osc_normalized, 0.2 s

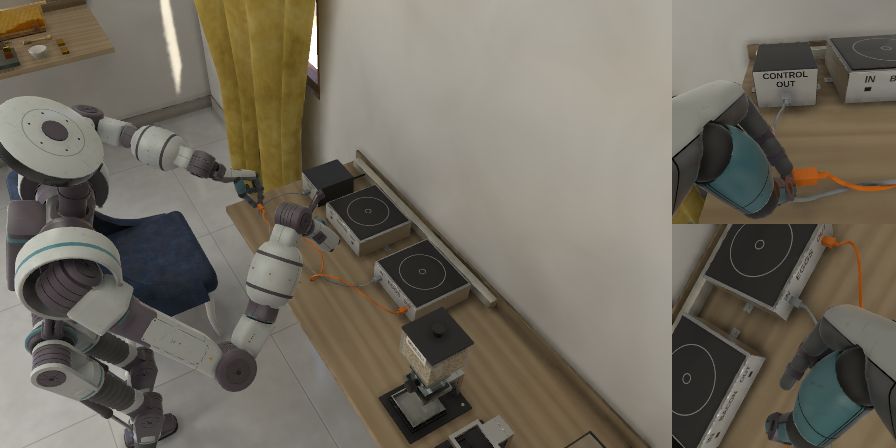R 762 -4 209, 27 78 -56, 45 -62 -64, 16, tips 22 33 153, 23 84 155, 9 55 93. L 613 353 70, 26 -41 -87, -91 -41 -7, 0, tips 20 -46 152, 25 -69 154, 9 -56 79. Base. Camera 328 -1290 1561, 24 67 -70, 94 -34 0

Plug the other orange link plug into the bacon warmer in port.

[0.012, 0.276, 0.083, 0.066, 0.096, 0.124, 0.74, 0.000, 0.000, 0.000, 0.000, 0.000, 0.000, 0.000, 0.000, 0.000, 0.129, -0.065, 0.184, -0.017, -0.108, -0.144, 0.99, 0.006, -0.027, -0.007, 0.007, 0.025, -0.013, 0.000, 0.000, 0.000, 0.000, 0.000, 0.000]
